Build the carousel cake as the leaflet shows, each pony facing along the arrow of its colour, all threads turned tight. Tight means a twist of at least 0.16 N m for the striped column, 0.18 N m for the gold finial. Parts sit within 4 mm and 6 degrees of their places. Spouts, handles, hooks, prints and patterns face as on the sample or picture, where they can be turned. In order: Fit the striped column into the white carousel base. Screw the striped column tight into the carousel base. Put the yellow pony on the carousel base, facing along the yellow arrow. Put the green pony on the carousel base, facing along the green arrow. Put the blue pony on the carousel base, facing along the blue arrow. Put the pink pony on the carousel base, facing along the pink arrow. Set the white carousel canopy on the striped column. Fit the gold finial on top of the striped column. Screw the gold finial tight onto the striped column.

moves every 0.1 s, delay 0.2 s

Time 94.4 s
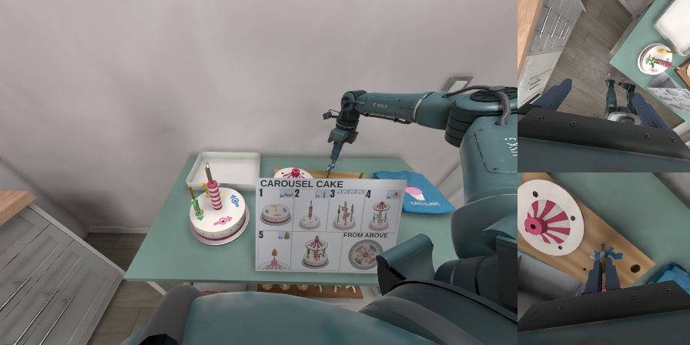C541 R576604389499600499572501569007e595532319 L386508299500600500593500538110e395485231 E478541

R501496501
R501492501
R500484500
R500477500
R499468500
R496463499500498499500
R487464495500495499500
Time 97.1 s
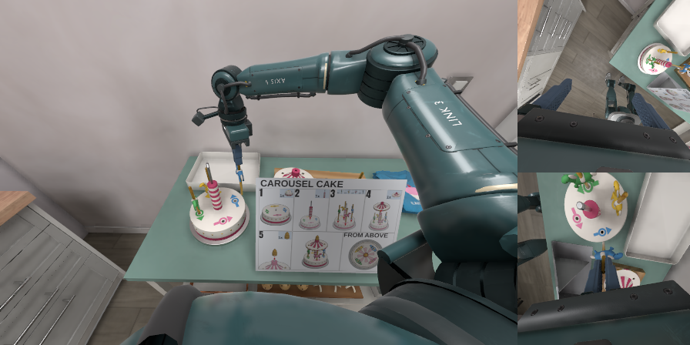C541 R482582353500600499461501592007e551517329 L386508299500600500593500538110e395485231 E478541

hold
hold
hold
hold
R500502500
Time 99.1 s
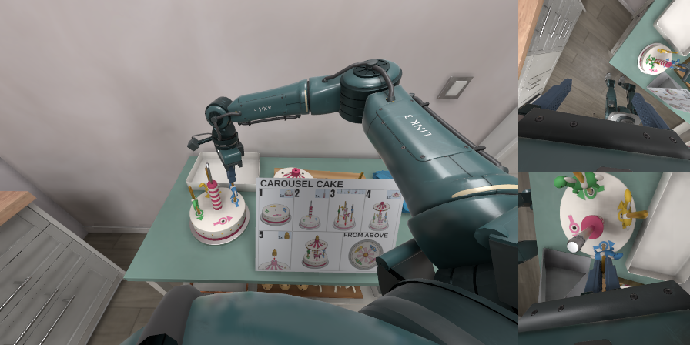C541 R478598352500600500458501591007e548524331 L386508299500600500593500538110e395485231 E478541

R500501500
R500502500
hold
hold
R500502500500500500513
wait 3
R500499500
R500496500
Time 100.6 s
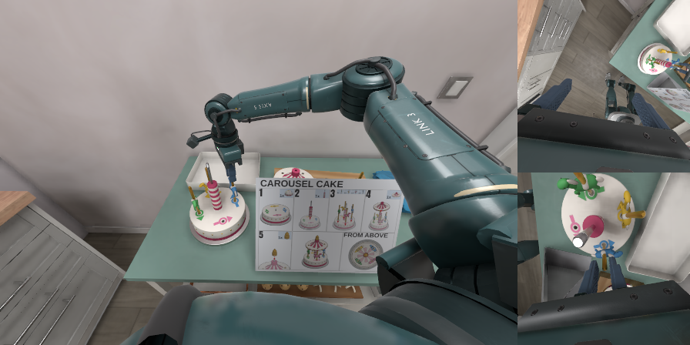C541 R479593352500600500458500591022e549521330 L386508299500600500593500538110e395485231 E478541

R536488502500483500500e534492496
R548495503500477500500
R556500504500472500500
R560503505499471500500
R560504505499471500500
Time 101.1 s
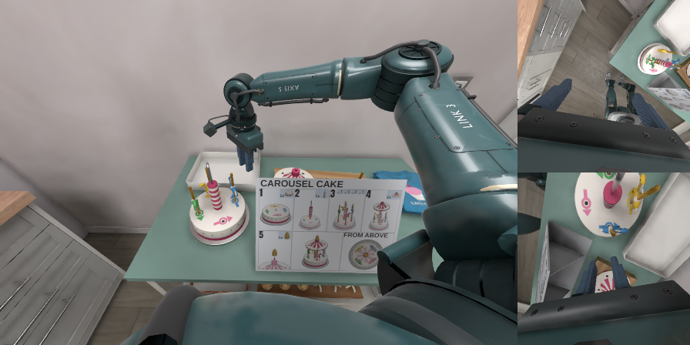C541 R496585353500600500432500574026e569519327 L386508299500600500593500538110e395485231 E478541

R558503504500471500500
R559503504500470500500
R560503505500470500500e542511476
R561503505500470499500e540512473
R560503504499469500500e536513472
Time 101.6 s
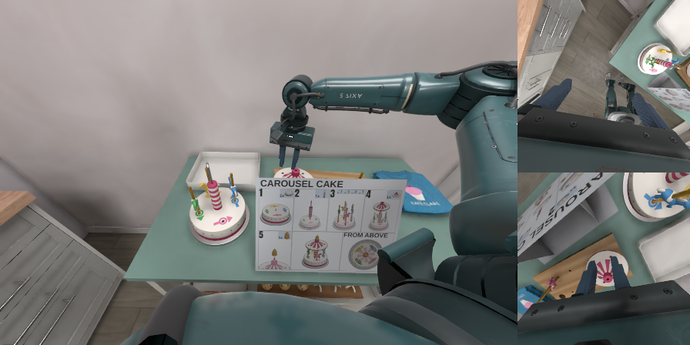C541 R529587356499600500404499527026e597526316 L386508299500600500593500538110e395485231 E478541

R560503505499469500500
R561503505500469500500
R561503505500469500500
R559503505500470500500
R553503504500473500500
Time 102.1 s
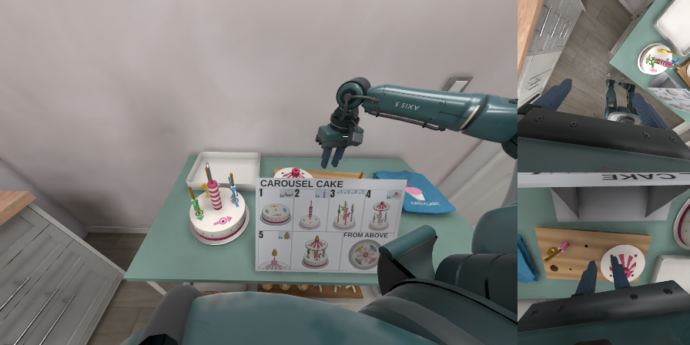C541 R563588358499600500405499470026e614534300 L386508299500600500593500538110e395485231 E478541

R544502503500477499500
R531502503500484499500
R520501502500490500500
R509500501500495500500
hold
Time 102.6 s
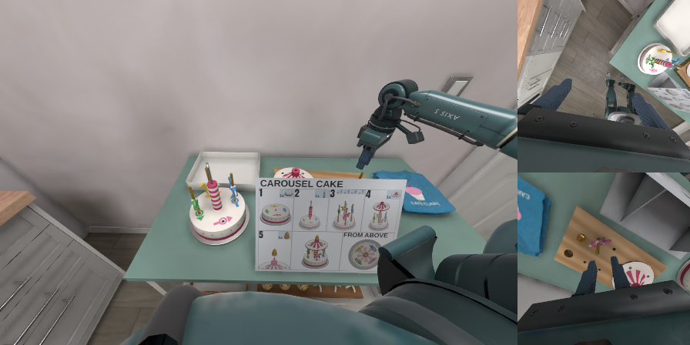C541 R587590360500600499425499434026e619539292 L386508299500600500593500538110e395485231 E478541

hold
hold
R500500500
R500502500
R500505501
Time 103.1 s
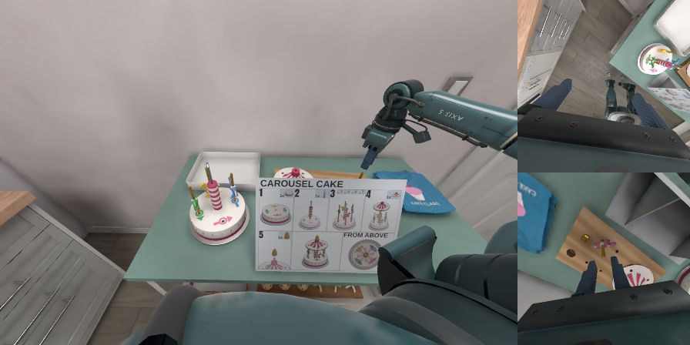C541 R588590360500600499426499432026e619539292 L386508299500600500593500538110e395485231 E478541

R500511501
R500517500
R500521500
R500522500
R500519500
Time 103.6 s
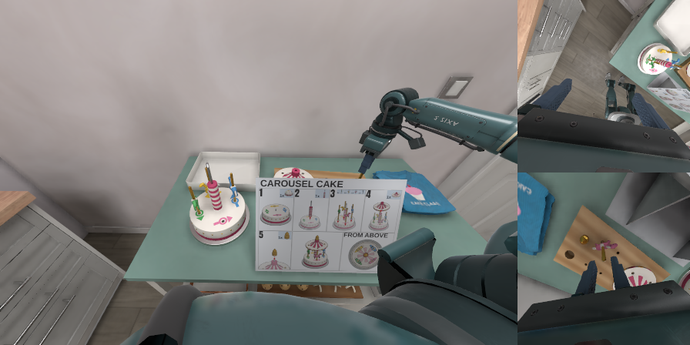C541 R588597360500600499426499432026e619540292 L386508299500600500593500538110e395485231 E478541

R500513500
R500508500500500500480
hold
hold
hold
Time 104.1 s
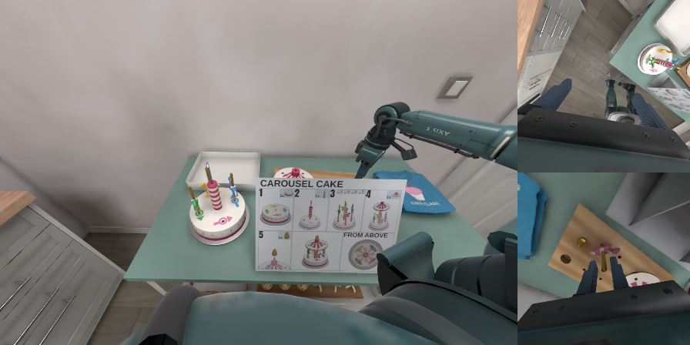C541 R589603360500600499426499432015e619540293 L386508299500600500593500538110e395485231 E478541

hold
hold
hold
hold
R499496499
R499491499
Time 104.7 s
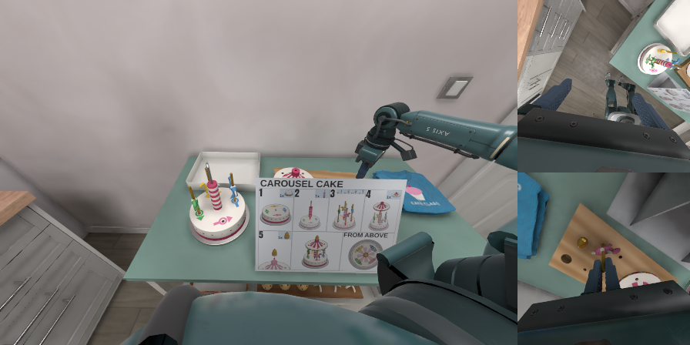C541 R589603360501600500426500432007e619540293 L386508299500600500593500538110e395485231 E478541

R499482499
R499474499
R497467499500498501500
R493463499500496501500
R484467499499489500500
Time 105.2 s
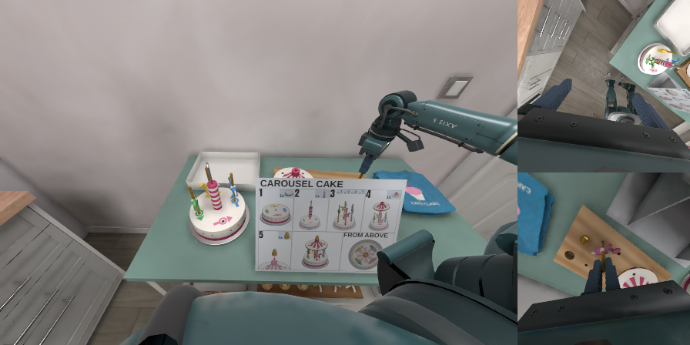C541 R588592360500600500427500431007e619539292 L386508299500600500593500538110e395485231 E478541

R471475498499481500500e491488512
R457485497500473500500e489486516
R447492496500466500500e485484520
R443498496500462500500
R442499496500462500500
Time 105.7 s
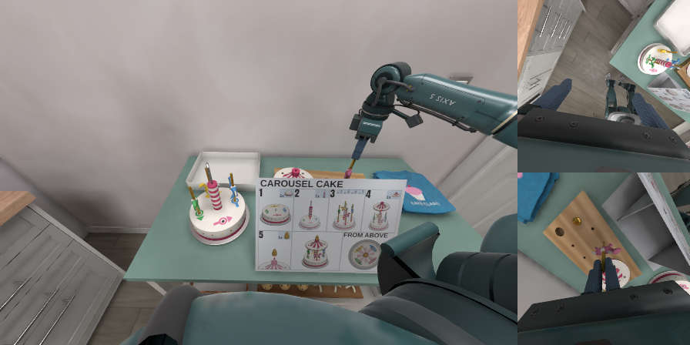C541 R570580359500600500461500408007e614533300 L386508299500600500593500538110e395485231 E478541

R442500496500463501500
R442500496500463501500
R441500496500462500500
R439499496500461500500e461486527
R440499496499461501500e458487525
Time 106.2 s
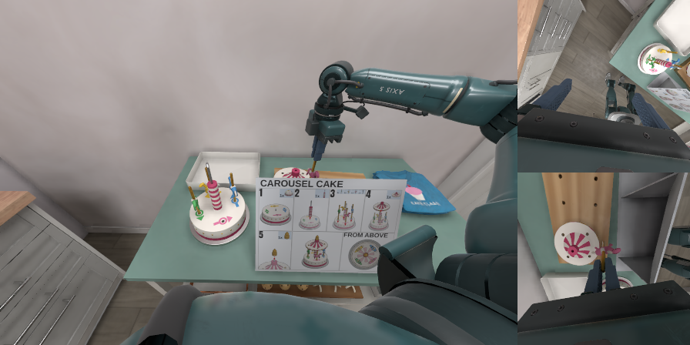C541 R537580357501600500532500405007e599526315 L386508299500600500593500538110e395485231 E478541

R440499495499461501500
R442500492500461501500
R445501489500462501500
R448502482500463500500
R450503475500463500500e460496509
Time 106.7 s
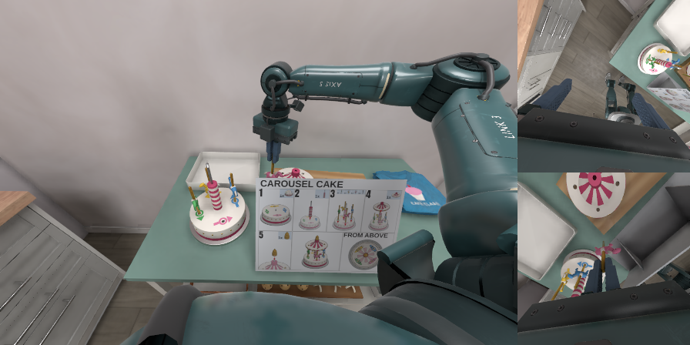C541 R505580353500600500587500452007e575522327 L386508299500600500593500538110e395485231 E478541

R451504469500461501500
R453504467500462501500
R458504469499466500500
R464504473499470500500
R475503481500479500500
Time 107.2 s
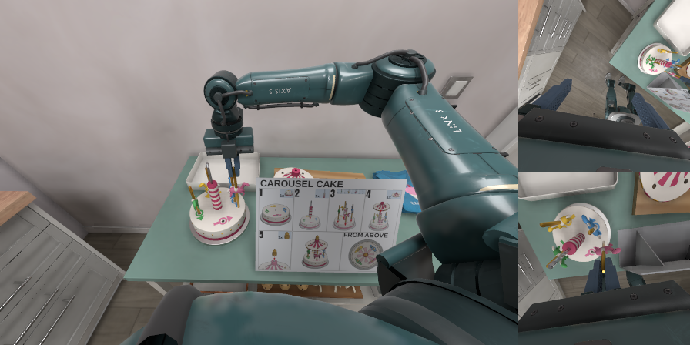C541 R479582337500600500598500520007e553522330 L386508299500600500593500538110e395485231 E478541

R485501489500488501500
R494501495500495501500
hold
R500500500500500500500
hold
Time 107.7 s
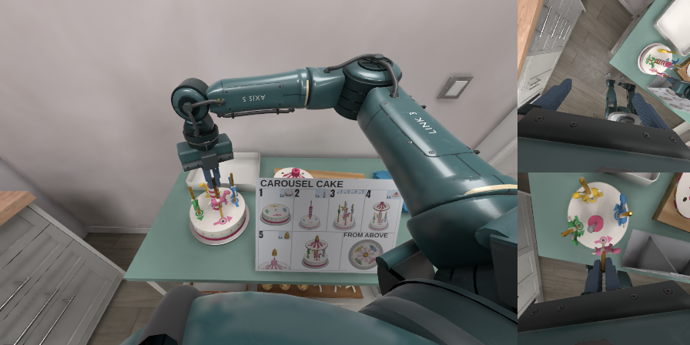C541 R471583331500600500591500541007e546523330 L386508299500600500593500538110e395485231 E478541

hold
R500502501
R500504501500501500500
R500506500
R500507500500501500500
R500509500
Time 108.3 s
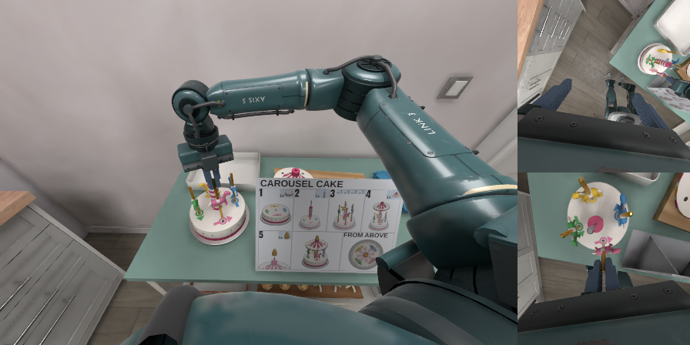C541 R471584331500600500592500540007e545524331 L386508299500600500593500538110e395485231 E478541

R500510500500501500500
R500512500e498501500
R500514500e498502500
R500516500e497506501
R500517500e499510502
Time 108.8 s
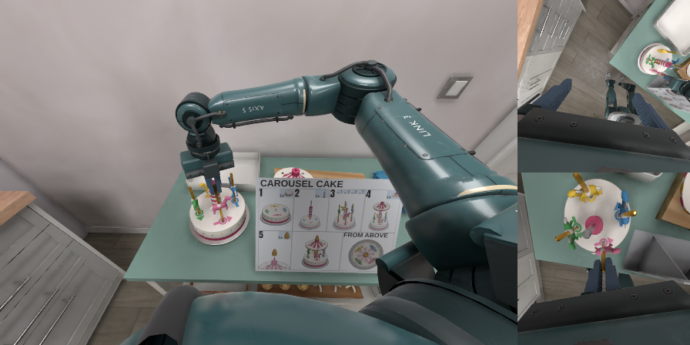C541 R471590331500600499592500539007e545525331 L386508298500600500593500538110e395485231 E478541

R500515500e499509502
R500511500e500506501
R500506500e499502500
hold
hold
